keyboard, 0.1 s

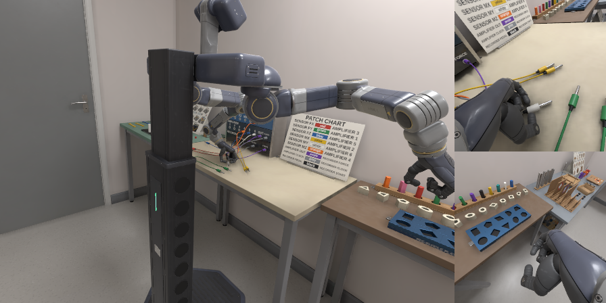R 510 248 552, 2 90 44, 90 18 -40, 10, tips 17 29 106, 18 65 108, 6 43 74, -10 40 66, -21 39 59. L 36 495 1308, 2 91 -40, -100 0 -7, 10, tips 17 -29 106, 18 -65 107, 7 -44 74, -10 -40 66, -21 -39 59. Base. Camera 496, 2 30 95, 100 -6 0

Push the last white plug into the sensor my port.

R> x1 L> f1 x5 thumb 1 -2 -1 index 1 3 -1 ring 0 0 -1 little 0 0 -1
